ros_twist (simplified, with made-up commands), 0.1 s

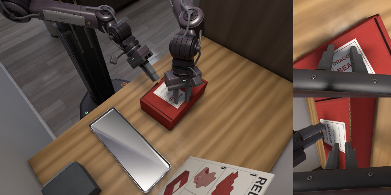R 427 38 907, 79 5 -61, -61 -5 -79, 10. L 560 44 892, 21 -11 -97, -52 -86 -1, 30. Base. Camera 743 -278 1448, -42 36 -84, 69 72 -4

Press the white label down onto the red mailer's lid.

right_twist: {linear: {x: -0.046, y: -0.005, z: -0.129}, angular: {x: 0.00, y: 0.00, z: 0.00}}
right_gripper: {position: 0.010}
left_twist: {linear: {x: 0.000, y: 0.000, z: 0.000}, angular: {x: 0.00, y: 0.00, z: 0.00}}
left_gripper: {position: 0.030}
cmd_vel: {linear: {x: 0.000, y: 0.000}, angular: {z: 0.00}}
